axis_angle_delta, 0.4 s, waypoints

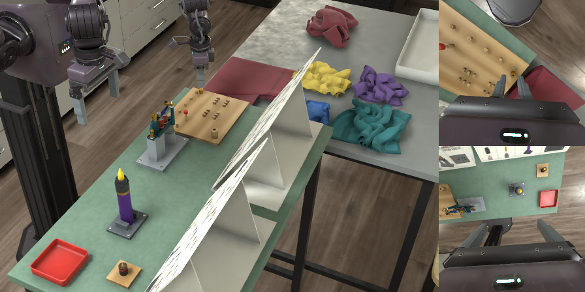R 441 -287 328, 0 0 -100, 0 -100 0, 110. L 400 272 63, 0 0 -100, -52 85 0, 25. Base. Camera 1134 -1083 1047, -34 69 -63, 90 44 0

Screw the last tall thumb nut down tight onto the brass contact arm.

right position: 0.0 -0.1 0.0
left position: -0.1 0.7 -1.2; rotation: 0.20 0.00 -0.98 0.8
base: 0.0 0.0 0.0
